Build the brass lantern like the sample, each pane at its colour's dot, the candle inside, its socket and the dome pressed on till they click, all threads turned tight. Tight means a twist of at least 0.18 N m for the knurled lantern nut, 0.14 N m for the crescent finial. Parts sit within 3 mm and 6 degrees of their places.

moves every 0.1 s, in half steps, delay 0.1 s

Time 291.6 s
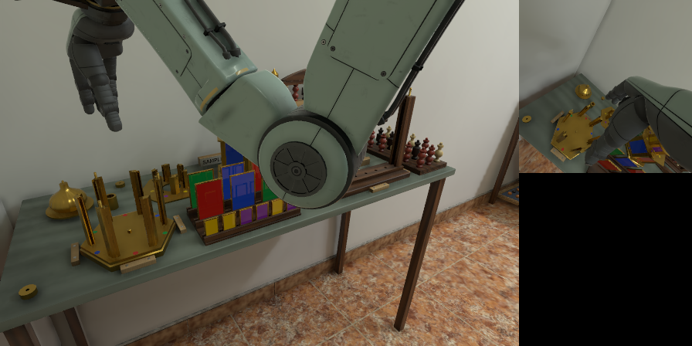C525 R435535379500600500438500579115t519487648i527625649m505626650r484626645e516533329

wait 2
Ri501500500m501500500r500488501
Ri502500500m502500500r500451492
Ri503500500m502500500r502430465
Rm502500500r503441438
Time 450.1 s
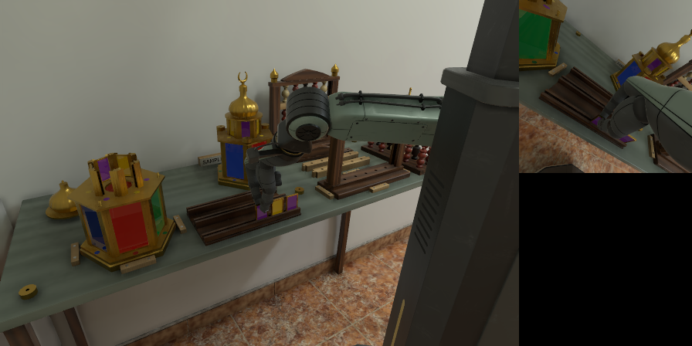C525 R502592401500600501453500588000t520546648i522565650m508552583r487548574e606530373

R500496500m500500496r500501497
R500478500m500500496r500501497
R497458500500496500500
R477444501500478500500m500501497r500501497
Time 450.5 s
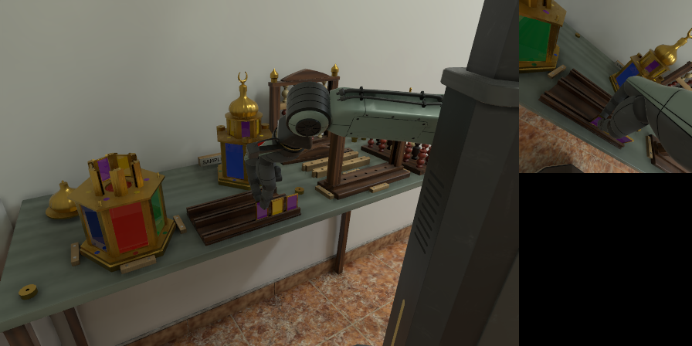C525 R502589401500600501453499588000t520546648i522565650m508552578r487549570e606530373

R456436503500460500500
R438432502501452501500
R425436502501448501500m500501499r500502499
R419438499501446501500
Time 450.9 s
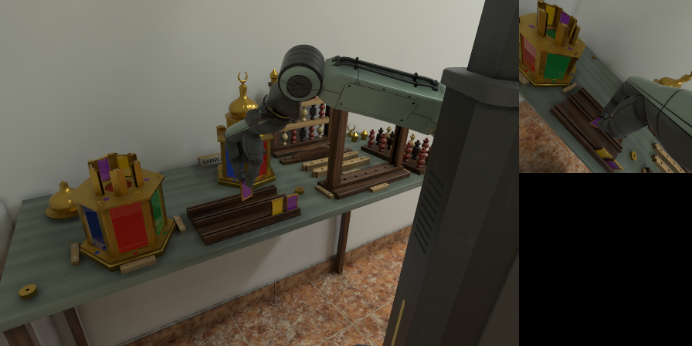C525 R491575401499600501429499570000t520546648i522565650m508553576r487550568e602531372

R416440496500446503500
R416442493500446503500
R419444490500446503500
R417444486500446503500
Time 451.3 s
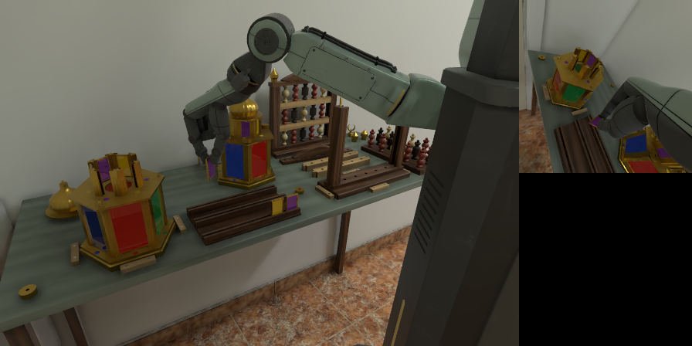C525 R473562400498600501406497535000t520546648i522565650m508554576r487552567e586531374

R416448485499446504500
R416448482499446504500
R418450479500446503500
R426458477499452501500
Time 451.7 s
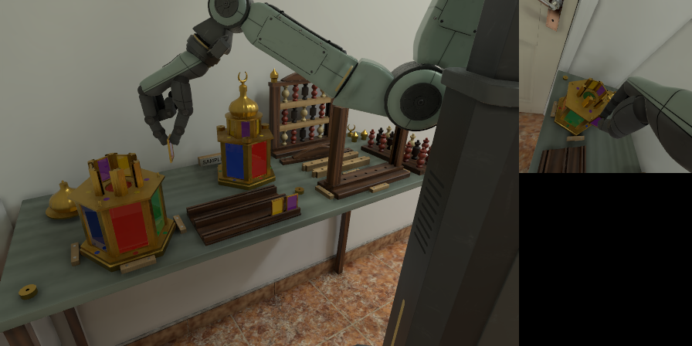C525 R454550396495600500400495494000t520546648i522565650m508554576r487552567e565528380

R435470476497460503500
R452486478497470503500
R470500483499480501500
R487504491
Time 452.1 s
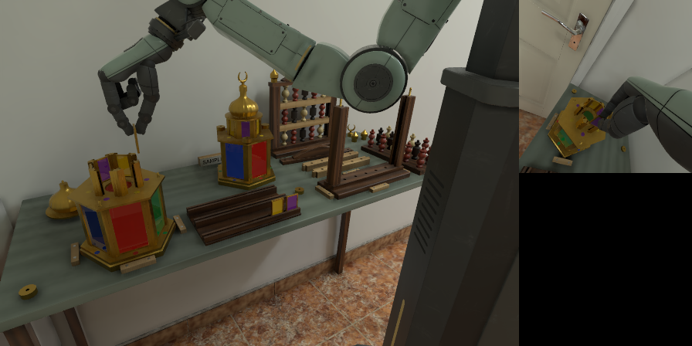C525 R441545392494600498406494467000t520546648i522565650m508554576r487552567e548522385

R497502497500498500500
hold
R501500499499500501500
hold
hold
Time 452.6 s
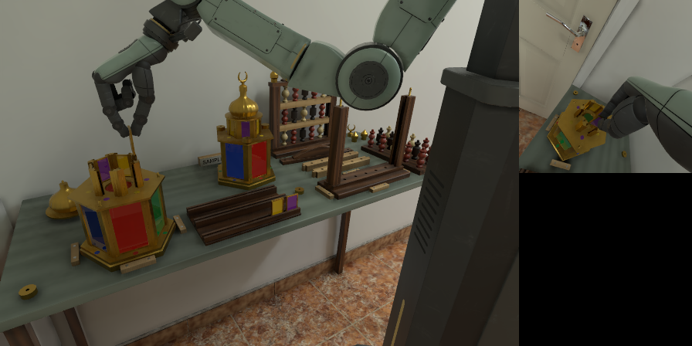C525 R440545391494600497407493464000t520546648i522565650m508554576r487552567e547521386

hold
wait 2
R500502500501498499500
R500506500501494496500
R500508500501494496500
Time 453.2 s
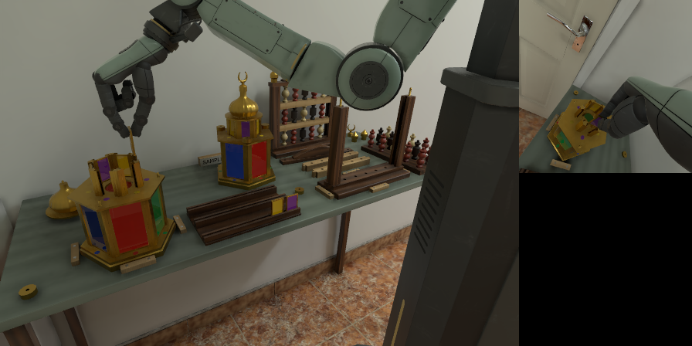C525 R440545391494600498407494463000t520546648i522565650m508554576r487552567e547521386

R499508501
R500508500
R500508500
R500510500
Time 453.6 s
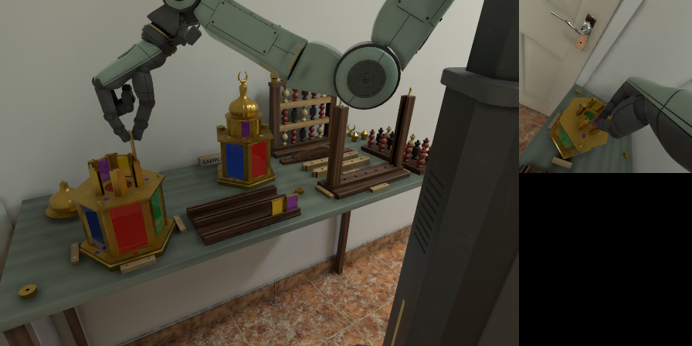C525 R440547391496600498408495461000t520546648i522565650m508554576r487552567e546521386

R500510500
R500506500
hold
hold
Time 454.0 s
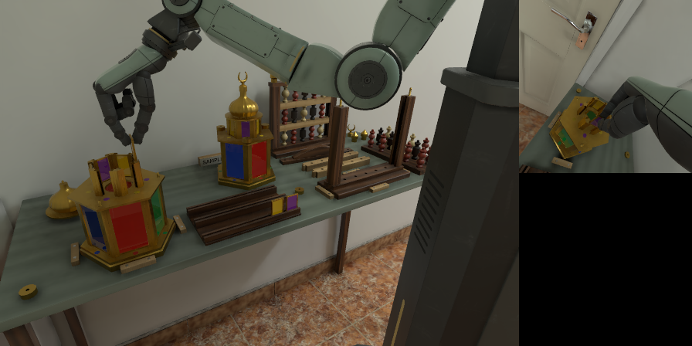C525 R440549391496600498408495461000t520546648i522565650m508554576r487552567e546521386

R501516499
R501532499
R500538500
R501538501
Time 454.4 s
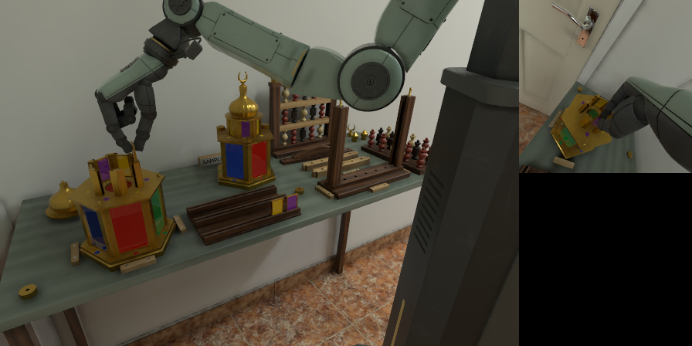C525 R440554391496600498408496461000t520546648i522565650m508554576r487552567e547522386

R501532501
R500522500
R500512500
hold
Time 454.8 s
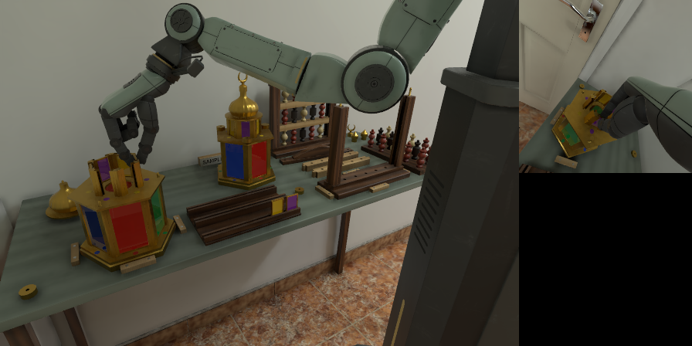C525 R440560391496600498408496461000t520546648i522565650m508554576r487552567e549522385

hold
R500500500t501506498i501495498
R501502499t500502499i500498499
Rt500499500i500501500
R500500500
Rt500499500
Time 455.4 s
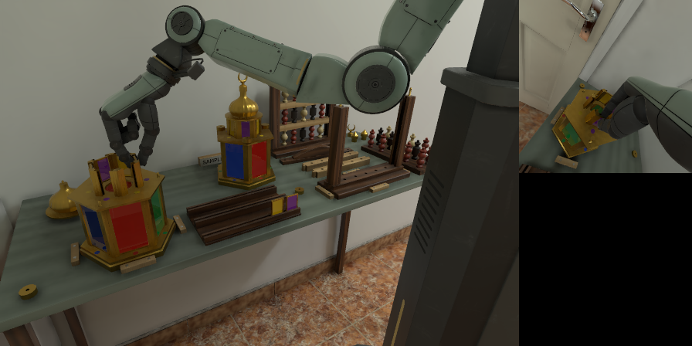C525 R440561391496600498408495461000t519545648i522566650m508554576r487552567e549523385

R500496500
R500476500t500498500i499502500
R506458503500502500500t501494500i499507500m500500502r500499502
R534462513500518500500t500494500i499508500r500498506
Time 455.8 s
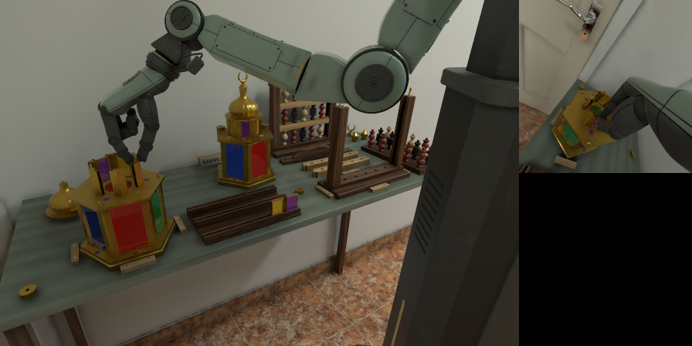C525 R440557391496600498408495461000t519544648i522567650m508554576r487552567e549522385

R567482524500536500500m500498508r500497508
R592508530500548497500t500498501m500496507r500498508
R605526534500554497500m500499508r500499506
R610540534500556497500m500501506r500500504
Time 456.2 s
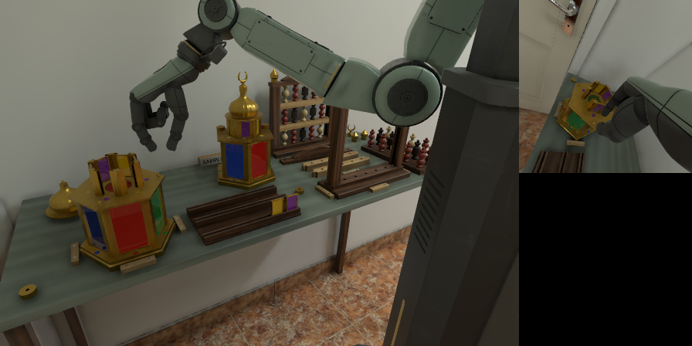C525 R455555396496600499401496489006t519538648i521575650m508551583r487549576e561527382

R612544532500558497500
R613546531501558496500m500500503
R614548529501558496500m500500502
R614548527501558496500m500500501
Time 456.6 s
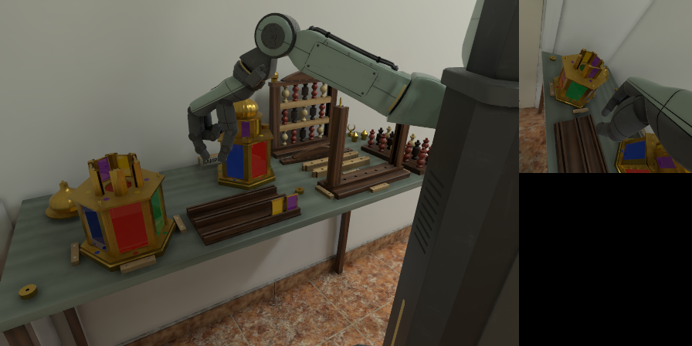C525 R480564404497600500405497532006t520538649i521575650m508552589r487549579e587531374

R614548527500558497500
R613548525500558497500
R611548521501556496500
R600542516501550496500
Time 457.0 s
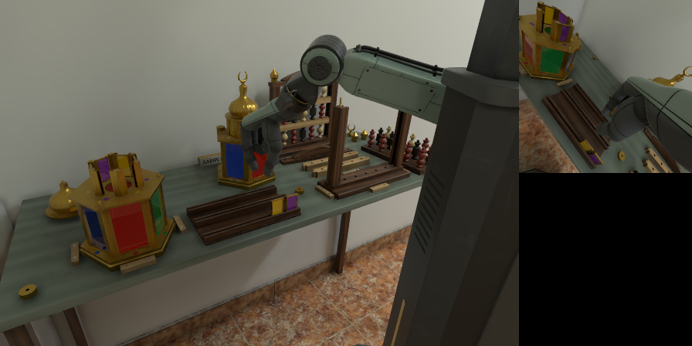C525 R505574409499600500428499569006t520538649i521575650m508552590r487549579e609529367

R584538512500544497500
R563534509501530499500
R541528505501518499500
R520516502
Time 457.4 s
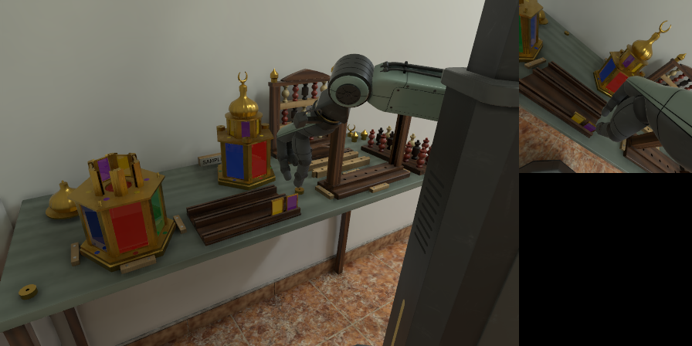C525 R521582412499600500450500587006t520538649i521575650m508552590r487549579e622525363

hold
R500502500
hold
hold
R493510496
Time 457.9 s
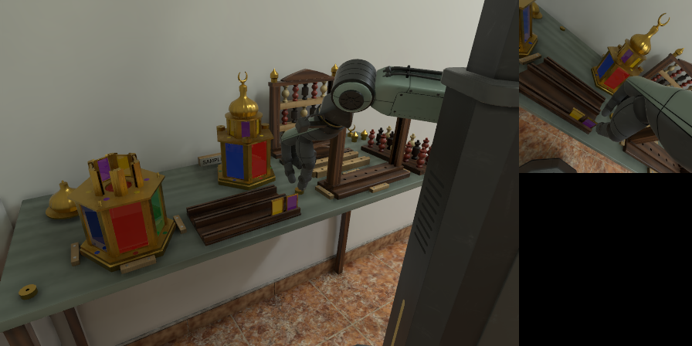C525 R522583412500600500452500588006t520538649i521575650m508552590r487549579e624525363

R486522492
R487530493
R493534496
R496528499
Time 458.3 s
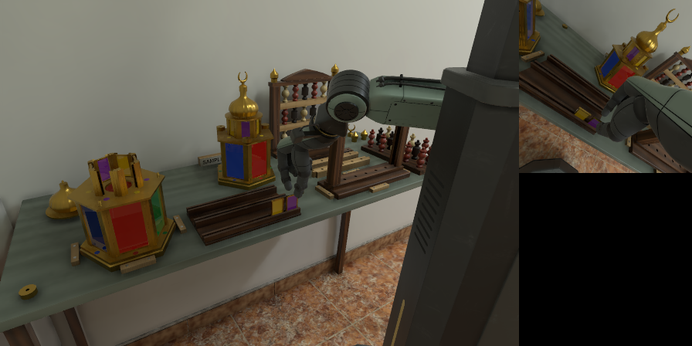C525 R520589411500600500452500588006t520538649i521575650m508552590r487549579e622526365

R500520500
hold
R500502500500502500500
hold
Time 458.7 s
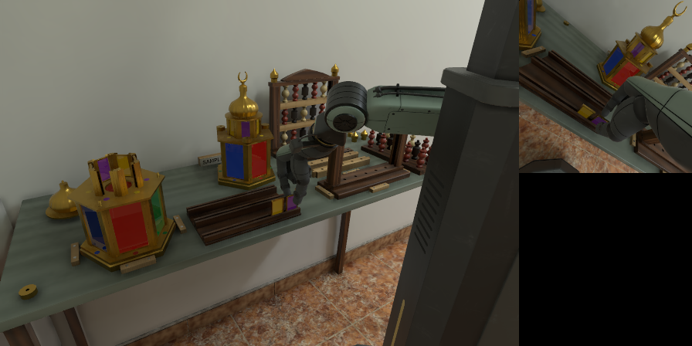C525 R520592411500600500452500588006t520538649i521575650m508552590r487549579e621526365

Rt500504500i500498501
Rt500506500i500497501
Ri500496500
Rt500505500i501493500
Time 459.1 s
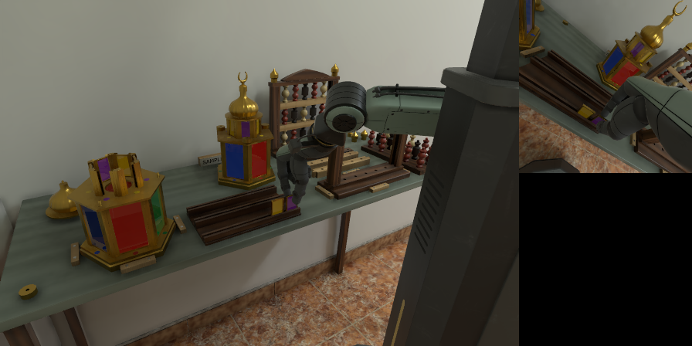C525 R520592411500600500453500588001t520542649i521573651m508552590r487549579e621526365

Rt500505500i501494500
Rt500505500i501494500
Rt500505500i501494500
Rt500503498i501495498
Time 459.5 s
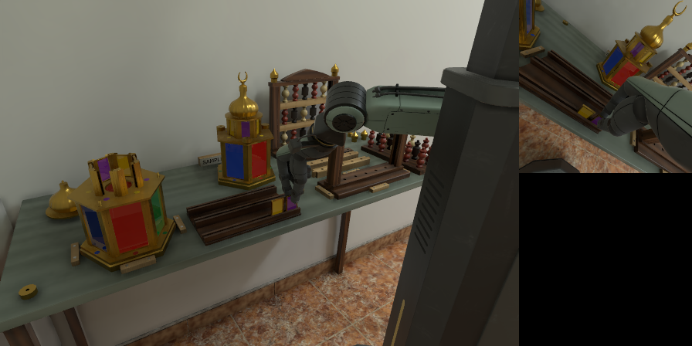C525 R520592411500600500453500588000t520547649i522567651m508552590r487549579e621526365

Rt500507497i501492497m500500497r500500498
Rt501511496i501490496m500499496r500500496
Rt501514496i501494497m500500496
Rt501512496i501495497m500500496r500500497
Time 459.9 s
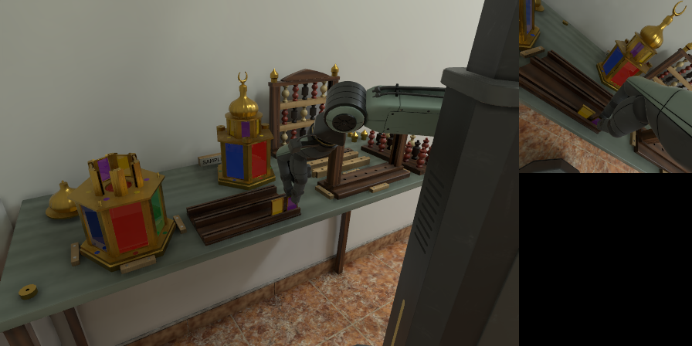C525 R520592411500600500453500588000t519544649i522562650m508552586r487549576e621526365

Rm500500496r500500497
Rt501512496i501493497m500500496r500500497
R500500500i502490496m500500496r500500497
R500488500500498500500t502509497m500500496r500501497
